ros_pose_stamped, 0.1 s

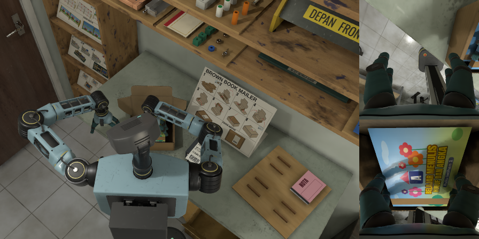R 469 8 72, 0 0 -100, 3 -100 0, 112, tips 19 -71 128, 19 74 126, -19 74 127, -19 -71 128. L 444 230 119, 0 -1 -100, 3 -100 1, 112, tips 19 66 131, 19 -67 132, -19 -66 131, -19 66 131. Base. Camera -492 -96 1541, 58 -2 -82, 2 -100 4
right_pose: {position: {x: 0.4693, y: 0.0083, z: 0.0722}, orientation: {x: 1.000, y: 0.014, z: 0.001, w: 0.000}}
right_gripper: {position: 0.1117}
right_thumb: {thumb_x: 0.0187, thumb_y: -0.0705, thumb_z: 0.1278}
right_index: {index_x: 0.0186, index_y: 0.0735, index_z: 0.1264}
right_middle: {middle_x: -0.0186, middle_y: 0.0736, middle_z: 0.1267}
right_ring: {ring_x: -0.0186, ring_y: -0.0708, ring_z: 0.1279}
left_pose: {position: {x: 0.4443, y: 0.2298, z: 0.1188}, orientation: {x: 1.000, y: 0.014, z: 0.000, w: 0.003}}
left_gripper: {position: 0.1117}
left_thumb: {thumb_x: 0.0185, thumb_y: 0.0659, thumb_z: 0.1314}
left_index: {index_x: 0.0186, index_y: -0.0666, index_z: 0.1315}
left_middle: {middle_x: -0.0186, middle_y: -0.0661, middle_z: 0.1314}
left_ring: {ring_x: -0.0186, ring_y: 0.0663, ring_z: 0.1313}
base: {forward: 0.0000, left: 0.0000, turn_left: 0.000}

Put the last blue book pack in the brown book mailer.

right_pose: {position: {x: 0.4700, y: 0.0082, z: 0.0456}, orientation: {x: 1.000, y: 0.014, z: 0.003, w: 0.000}}
right_thumb: {thumb_x: 0.0187, thumb_y: -0.0406, thumb_z: 0.1347}
right_index: {index_x: 0.0186, index_y: 0.0291, index_z: 0.1342}
right_middle: {middle_x: -0.0186, middle_y: 0.0237, middle_z: 0.1347}
right_ring: {ring_x: -0.0186, ring_y: -0.0288, ring_z: 0.1349}
left_pose: {position: {x: 0.4443, y: 0.2299, z: 0.1188}, orientation: {x: 1.000, y: 0.014, z: 0.000, w: 0.002}}
left_index: {index_x: 0.0186, index_y: -0.0666, index_z: 0.1316}
left_middle: {middle_x: -0.0186, middle_y: -0.0661, middle_z: 0.1315}
left_ring: {ring_x: -0.0186, ring_y: 0.0663, ring_z: 0.1316}
base: {forward: 0.0001, left: -0.0003, turn_left: 0.000}
